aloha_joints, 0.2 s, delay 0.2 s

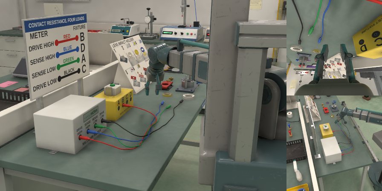R joints -45 92 55 56 -13 -64 26, 559 445 92, 46 19 -87, -36 93 0, 34. Torso joints 603. Base. Camera -887 225 530, 94 17 -30, 18 -98 0
[-0.784, 1.600, 0.055, 0.056, -0.219, -1.122, 0.460, 0.35, 0.603, 0.000, 0.000, 0.000]

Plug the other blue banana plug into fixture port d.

[-0.755, 1.562, 0.076, 0.076, -0.416, -1.202, 0.905, 0.35, 0.603, 0.000, 0.000, 0.000]
